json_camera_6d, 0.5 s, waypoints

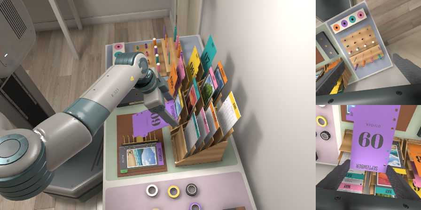R 48 19 824, 45 47 76, -11 -82 57, 94. L -39 -529 965, 4 57 82, 18 -81 55, 128. Camera 909, -5 -57 -82
{"right": {"position": [0.048, 0.019, 0.824], "rotation": [-0.886, 0.342, 0.314, -0.114, -0.816, 0.567], "gripper": 0.094}, "left": {"position": [-0.039, -0.529, 0.965], "rotation": [-0.982, -0.126, 0.141, 0.184, -0.812, 0.554], "gripper": 0.128}}

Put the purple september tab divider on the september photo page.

{"right": {"position": [0.010, 0.149, 0.901], "rotation": [-0.991, 0.136, 0.002, -0.111, -0.813, 0.572], "gripper": 0.091}, "left": {"position": [-0.040, -0.529, 0.965], "rotation": [-0.982, -0.126, 0.141, 0.184, -0.813, 0.553], "gripper": 0.128}}
